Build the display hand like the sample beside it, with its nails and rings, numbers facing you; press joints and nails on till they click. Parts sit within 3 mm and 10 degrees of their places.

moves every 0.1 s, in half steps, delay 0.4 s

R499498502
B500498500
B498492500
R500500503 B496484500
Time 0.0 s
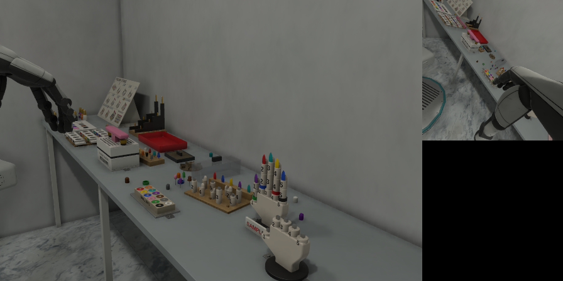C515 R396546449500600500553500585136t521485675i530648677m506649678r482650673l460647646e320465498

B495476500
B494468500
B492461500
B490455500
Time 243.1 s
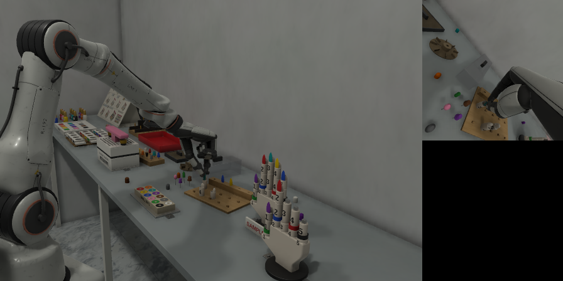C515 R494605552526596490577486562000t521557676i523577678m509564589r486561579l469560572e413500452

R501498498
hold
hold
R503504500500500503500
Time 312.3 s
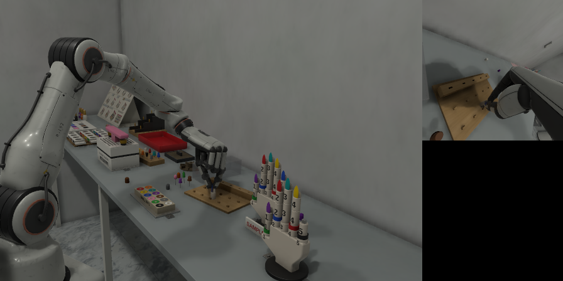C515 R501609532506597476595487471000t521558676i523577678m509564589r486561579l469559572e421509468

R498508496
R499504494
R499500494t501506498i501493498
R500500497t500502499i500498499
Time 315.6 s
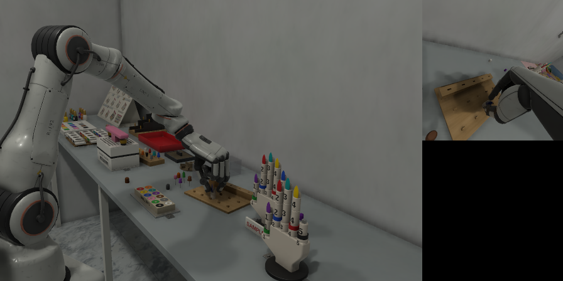C515 R502612531507600498596493475004t521548676i524584678m507562606r486556594l470556585e417503457

Rt501512497i501489496m501500495r500500496l500500496
Rt502519494i502483494r500500496l501500496
R500496497i502483494m501500495r500500496l501501496
R500482497t502518494i502482494m500500496r500500496l501501496
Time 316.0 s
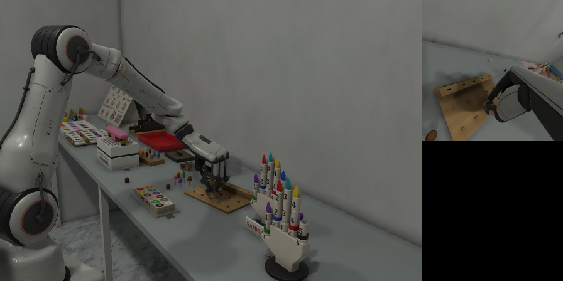C515 R502611531507600498596493475001t521549676i524581678m507562606r486556594l470556585e417503457

R500462497i502482493m500500496r500500496
R502436494i501482493m501500496r500501496l500501497
R507418485m501500496r499501496l500501497
R515400471500496500500t503518494m501500496r499501496l500501497
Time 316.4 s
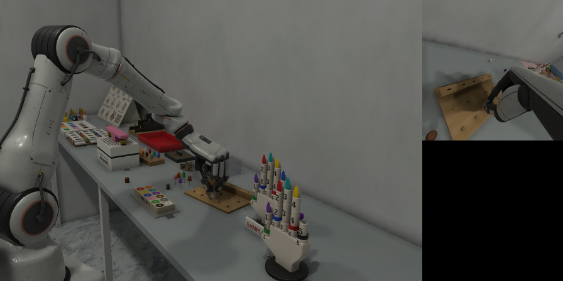C515 R502611531507600498596493475000t521552676i525580678m508562600r486557589l470556580e417503457

R520390457500492500500m500500496r499501497l500501497
R527388442500490500500m500500496r500502498
R532396429499488502500
R540410415499484502500m500501498r500502498l500501499
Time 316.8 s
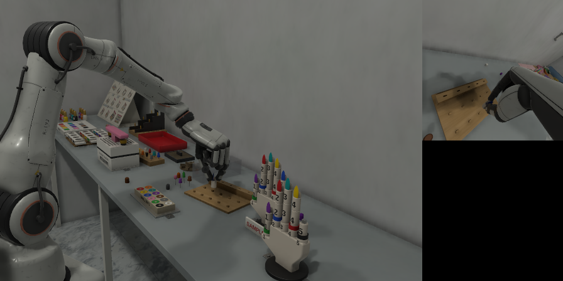C515 R503599529507600498596493475000t520551676i523579678m509563595r486557584l470558576e415501452

R545424406500480500500
R548438398500476500500
R550452392498474499500r499502499
R552464386500472497500
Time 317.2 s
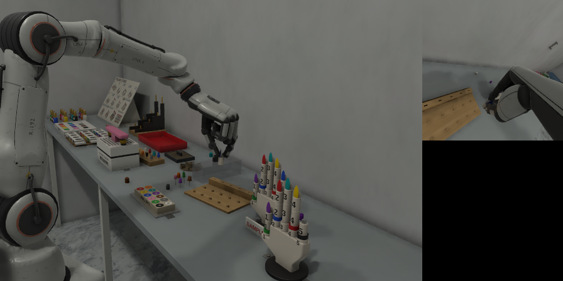C515 R509575517507600499598493482000t520551676i523579678m509563590r486559581l469559573e409497439

R555472383501472498500
R552478391498472499500
R549482394498474499500
R548484395500474497500
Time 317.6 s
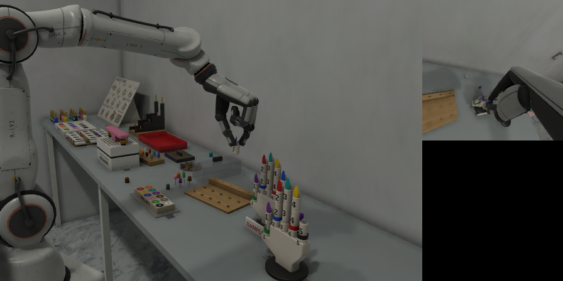C515 R519562496506600500600494500000t520551676i523579678m509564590r486560579l469560572e401496428

R549486394500474497500
R552484391498474499500
R553486389498476499500
R548494398500478500500
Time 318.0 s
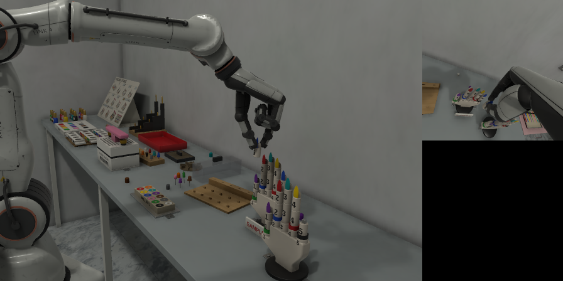C515 R531557471506600502597494522000t520551676i523579678m509564590r485561579l469560572e398496427

R543508409500482500500
R533526427498488499500
R526540444498492499500
R513550467498494499500
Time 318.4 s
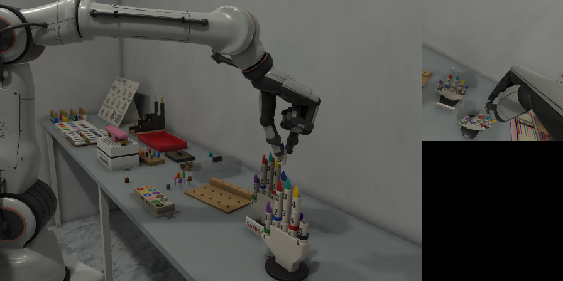C515 R542553448506600503591493540000t520551676i523579678m509564590r485561579l469560572e407496427

R505558486
R500556497
R497542500
R496524502500500500500
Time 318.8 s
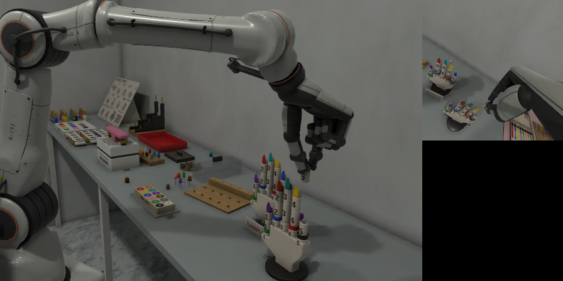C515 R550557432506600504587493550000t520551676i523579678m509564590r485561579l469560572e419498424

hold
R499500502
hold
hold
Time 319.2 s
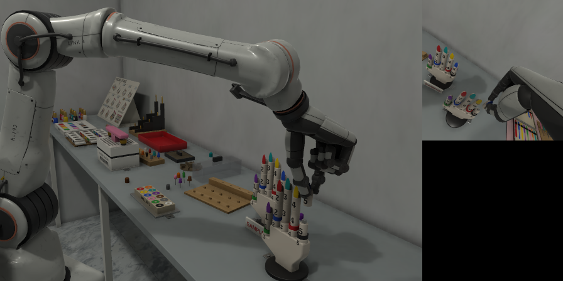C515 R551570429506600504586493551000t520551676i523579678m509564590r485561579l469560572e421499423

hold
hold
R498498503
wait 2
R497500500
R492508497506504499500
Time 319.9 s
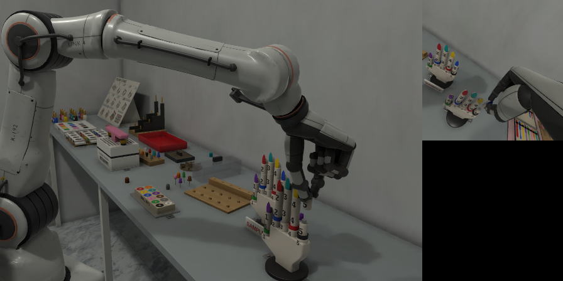C515 R551571429506600504586493551000t520551676i523579678m509564590r485561579l469560572e421499423

R489518494511508499500t502518494
R494522495510508497500
R497520498
R497516500500500500500
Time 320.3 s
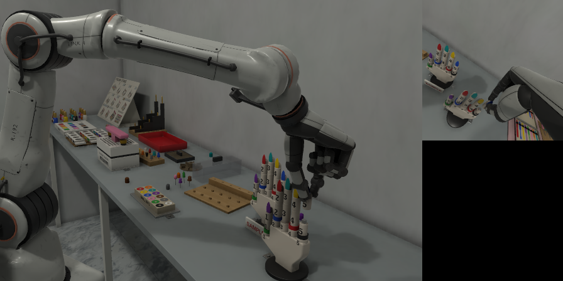C515 R551571430506600504586493551000t520551676i523579678m509564590r485561579l469560572e421499423

R499510502
R499508502
R497508500
R497508500
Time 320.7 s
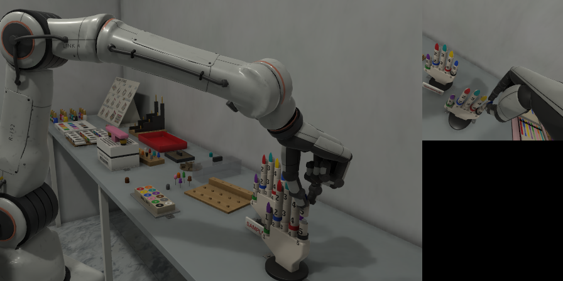C515 R550575429507599510588489547000t520551676i523579678m509564590r485561579l469560572e419498423

R498508499
R500508500
hold
hold
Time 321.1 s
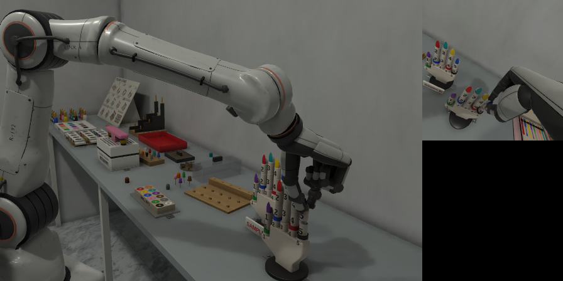C515 R550577429507599509588489547000t520551676i523579678m509564590r485561579l469560572e420498423

hold
R496510502
R496514502
R496516502
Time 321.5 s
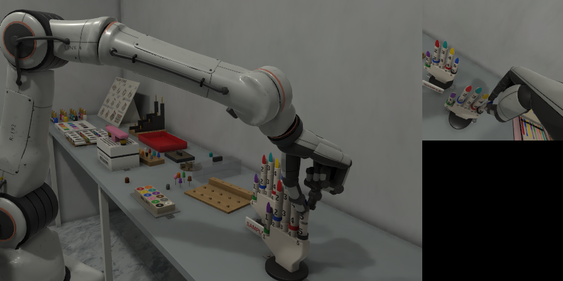C515 R550578429507599509588489547000t520551676i523579678m509564590r485561579l469560572e420498423

R497518500
R497522500
R497524500
R494522501
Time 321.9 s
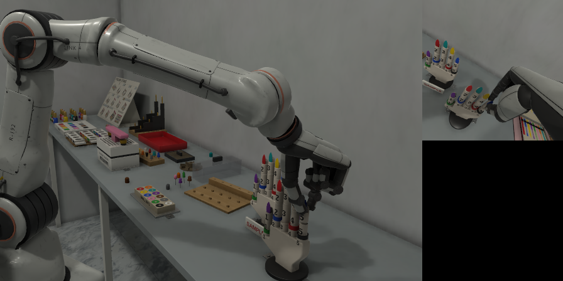C515 R550578429507599509588489547000t520552676i523580678m509564590r485561579l469560572e420498423

R494526501
hold
hold
R497518500
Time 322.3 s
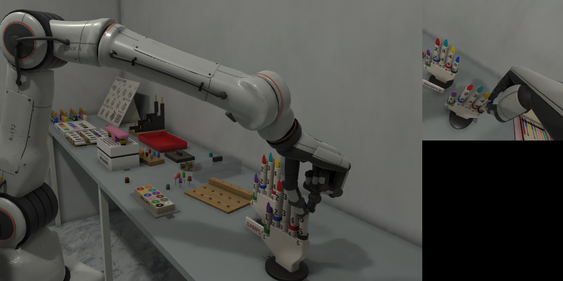C515 R550580429508599510588489547000t520552676i523580678m509564590r485561579l469560572e420498423

R497512500
R497508500
R499502502
hold
R497502500
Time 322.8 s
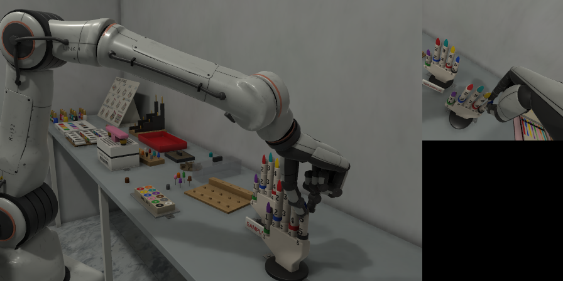C515 R550580429508599510588488547000t519553675i523580678m509564590r485561579l469560572e420498423

hold
hold
Rt502509498i502491497
Rt500501500i500499500
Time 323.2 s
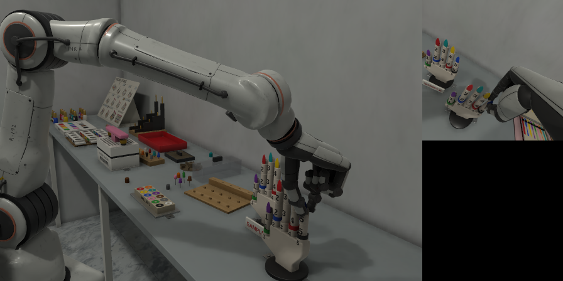C515 R550579429507599509588489547000t519552676i523580678m509564590r485561579l469560572e420498423

Rt500499500i500501500
Rt500499500i499501500
Rt500498499i499502499
Rt500498500i499502500
Rt501494500i499506500m500498504r500498505l501497503
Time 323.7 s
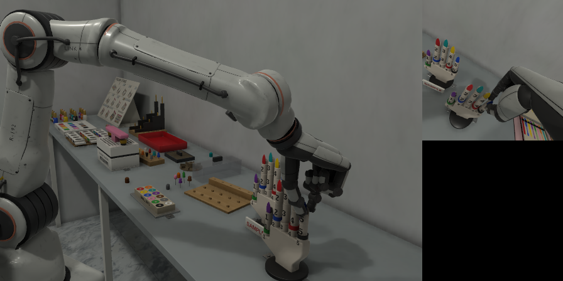C515 R550579429507599509588489547000t519551676i523581678m509564590r485561579l469560572e420498423

R499498502i499507500m500497506l500498504
Rt502496501i500505500m500499511r500497509l501497508
Ri500501500r500499506l501499504
Rm499500506r500500505
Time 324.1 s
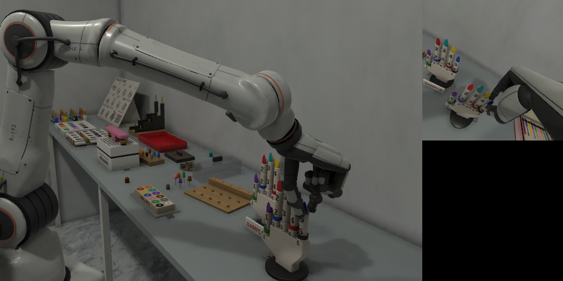C515 R550580429507599509588490547004t519549676i522584678m509564590r485561579l469560572e420498423

Rm499500503r500500503l501500502
Rm499500503r500500503
Rm500501503r500500503l500500502
Rr500499502l500500503
